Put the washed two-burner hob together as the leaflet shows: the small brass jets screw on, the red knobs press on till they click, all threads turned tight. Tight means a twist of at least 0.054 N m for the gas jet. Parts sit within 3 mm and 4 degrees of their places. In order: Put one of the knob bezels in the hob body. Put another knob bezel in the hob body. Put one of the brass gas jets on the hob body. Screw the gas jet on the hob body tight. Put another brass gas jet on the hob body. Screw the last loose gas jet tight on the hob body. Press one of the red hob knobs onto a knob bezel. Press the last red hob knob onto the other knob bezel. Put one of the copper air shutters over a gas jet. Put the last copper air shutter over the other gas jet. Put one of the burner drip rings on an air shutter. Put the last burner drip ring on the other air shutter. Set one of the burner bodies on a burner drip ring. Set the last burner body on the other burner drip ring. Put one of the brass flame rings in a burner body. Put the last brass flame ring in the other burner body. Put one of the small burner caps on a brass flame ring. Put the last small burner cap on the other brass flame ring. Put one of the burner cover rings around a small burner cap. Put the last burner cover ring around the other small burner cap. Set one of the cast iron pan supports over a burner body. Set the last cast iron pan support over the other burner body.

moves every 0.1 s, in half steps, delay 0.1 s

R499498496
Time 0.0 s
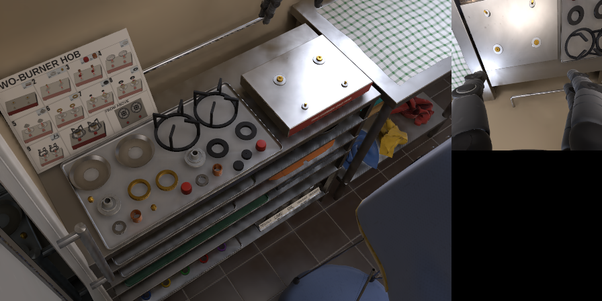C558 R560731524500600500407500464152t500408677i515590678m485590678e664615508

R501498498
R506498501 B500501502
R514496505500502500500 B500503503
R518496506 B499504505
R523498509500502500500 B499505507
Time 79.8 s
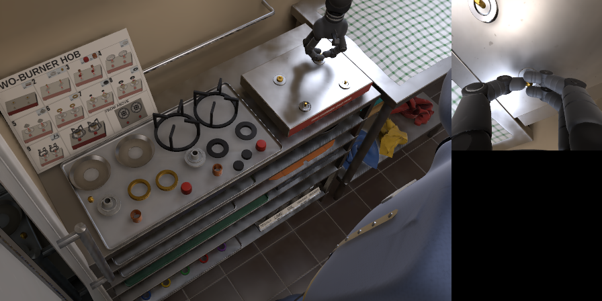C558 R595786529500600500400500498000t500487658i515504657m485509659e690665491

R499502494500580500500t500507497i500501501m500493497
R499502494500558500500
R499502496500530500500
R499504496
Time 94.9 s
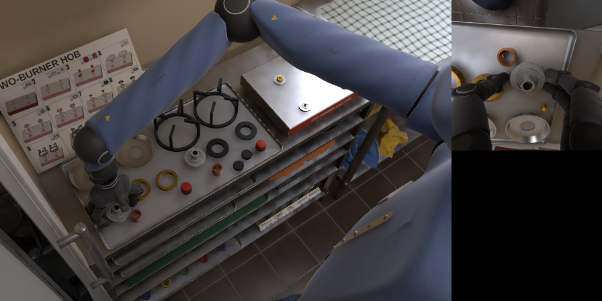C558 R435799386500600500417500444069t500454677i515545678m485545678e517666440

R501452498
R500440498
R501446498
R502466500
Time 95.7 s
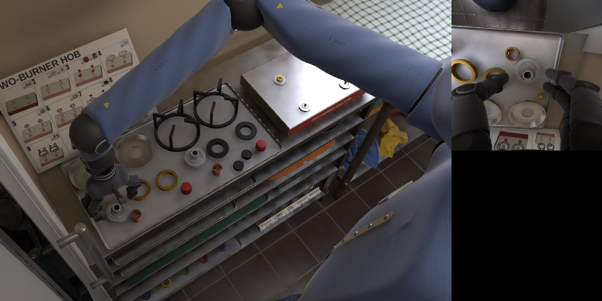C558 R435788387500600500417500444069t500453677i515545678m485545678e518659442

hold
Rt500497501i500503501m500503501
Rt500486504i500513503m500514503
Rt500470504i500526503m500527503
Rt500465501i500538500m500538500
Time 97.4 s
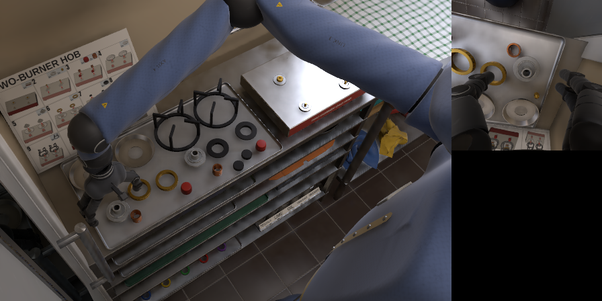C558 R434786387500600500427500432123t500425677i515571678m485570678e517656441

R490494502500478500500t500507500i500489500m500488500
R490496500500478500500t500508500i500488500m500488500
R488496501502478500500t500508500i500488500m500488500
R488496503502478501500t500509500i500488500m500488499
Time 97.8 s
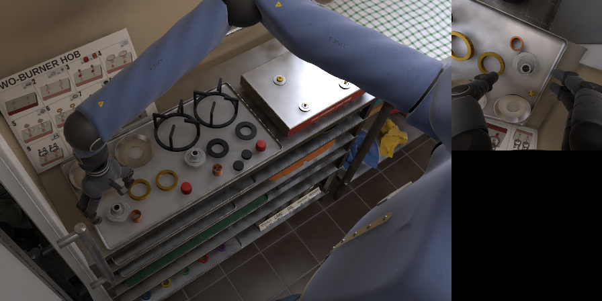C558 R432786388500600499437500422104t500432677i515559678m485557678e517654439

R488494503500478502500t500509499i500488495m500488493
R490496502500478500500t500509500i500488490m500488488
R490496502500478500500t500509500i500487484m500487484
R490498502500478500500t500510499i500488486m500489488
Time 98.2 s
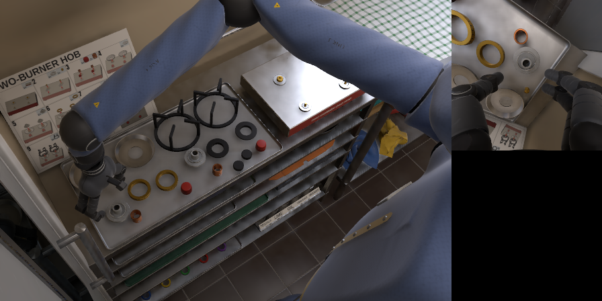C558 R429785389500600500452500412074t500444677i515541671m485539669e515652437

R488498503500478500500t500511493i500489491m500490493
R488498501500478500500t500512488i500490497m500491498e490492482
R488498503500478500500t500513484i500488500m500489500
R490498502500478500500t500512488i500495500m500495500
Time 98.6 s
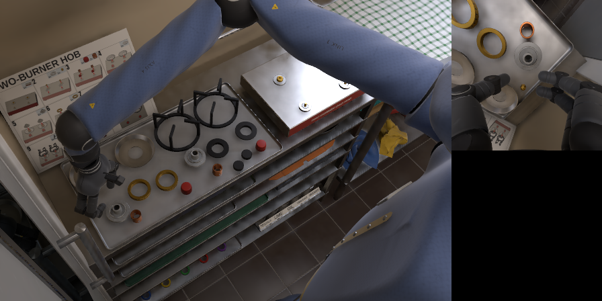C558 R426785389500600500467500405046t500458668i515528660m485527660e514650434

R490498502500478502500t500510493i500495500m500495500
R488496503500478502500t500507498i500497500
R490498502502478500500t500506500
R490500502502478500500t500505500
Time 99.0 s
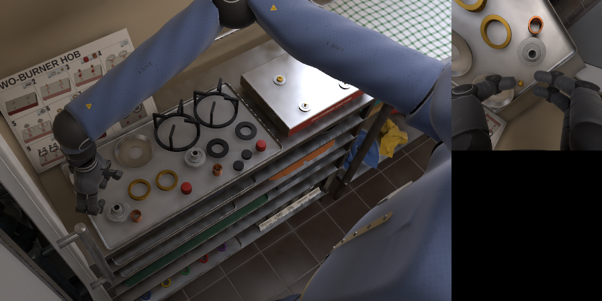C558 R424785391500600500483500401028t500470658i515521660m485521660e513648432

R488500501500478500500t500503500e494512491
R488498503500478500500t500504499i500497499m500497499e499526502
R490500502500478500500t500501500i500499500m500499500e495524497
R491500504500480502500t500504499i500497499m500497499e493504489
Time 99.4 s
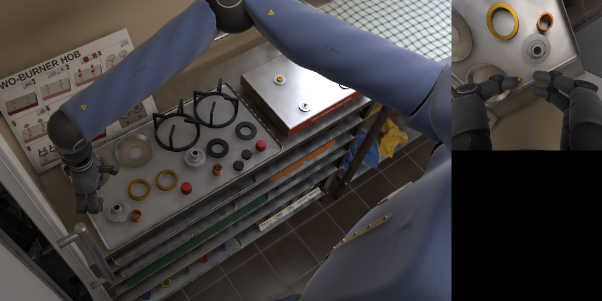C558 R422786391500600500499500400022t500475658i515519660m485520660e512649430

R490500502500478502500t500503500i500501500m500501500e493500487
R490500502500478500500e494514491
R488500501500478500500e495526495
R488502503500478500500e494522493
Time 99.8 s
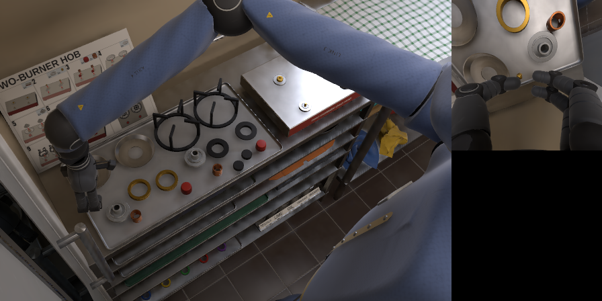C558 R419786392500600499515499401019t500478658i515519660m485520660e511650429

R490502502502478500500e493512489
R492502502502478501500
R490502502500478502500e494516491
R490502502500478500500e494524493
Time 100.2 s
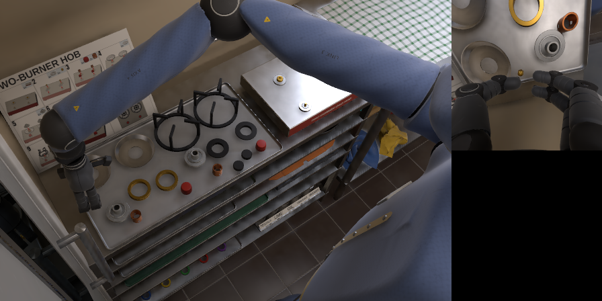C558 R417787393500600500531500405019t500478658i515520660m485520660e510652427

R492504502500478500500e494524491
R490504502500478500500e493514489
R492506502500478500500e494520491
R492506502502478500500e493528496
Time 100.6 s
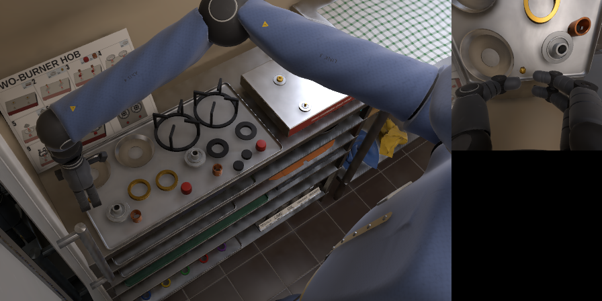C558 R414788394500600499546499411019t500478658i515520660m485520660e509655426

R494508501502478501500
R494508501500478502500
R494506499500478500500
R498508499500478500500e494518493
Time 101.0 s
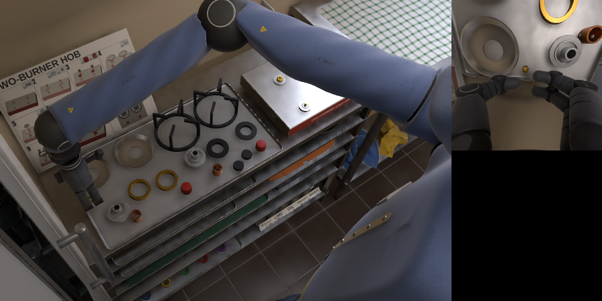C558 R413790395500600500560500420019t500478658i515520660m485520660e508658426

R500510498500478500500e496530501
R502510501500478500500e498524500
R502512500500478500500e496518493
R500506498502478501500
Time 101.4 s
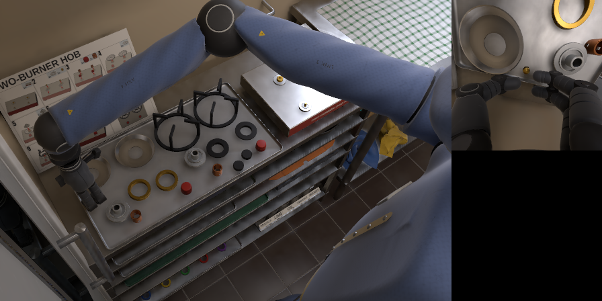C558 R412793395500600499572499431019t500478658i515520660m485520660e508661425

R501504498502480501500e497514497
R501502498500484500500
R502502500500490500500e498522500
Re500518498
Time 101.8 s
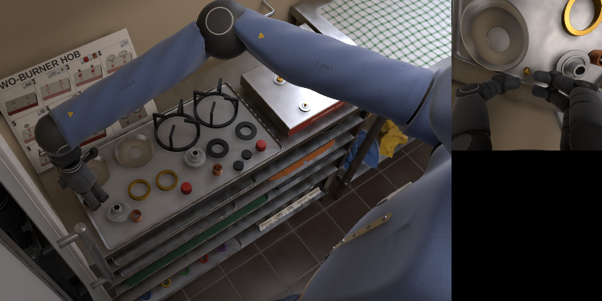C558 R412794395500600500580500440019t500478658i515520660m485520660e508662425

hold
hold
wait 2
R503510497
R503522497
